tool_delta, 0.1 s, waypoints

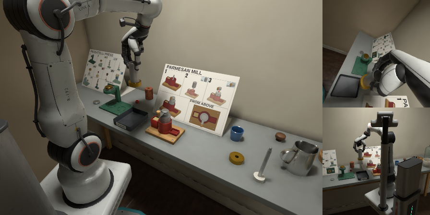R -144 262 859, 1 100 -2, -62 2 79, 39, tips 21 36 176, 33 96 177, 8 97 178, -15 61 79, -31 59 72. Base. Camera 1388, -1 51 86, 100 1 0

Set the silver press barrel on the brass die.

R541621488498500457485t501525493i499489497m500486495r500500500l501500500 B500499500
